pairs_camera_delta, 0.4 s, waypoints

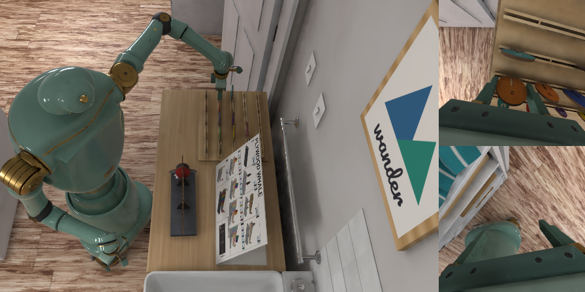R -433 470 1559, -5 53 84, -52 71 -48, 110. L 1 -256 1748, -6 53 85, 2 85 -53, 57. Base. Camera 2200, 5 -53 -85

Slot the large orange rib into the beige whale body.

R: position x=+0 y=+0 z=+0 | L: position x=+1 y=-7 z=-11 grip=-8 | base forward=+0 left=+0 turn_left=+0.0
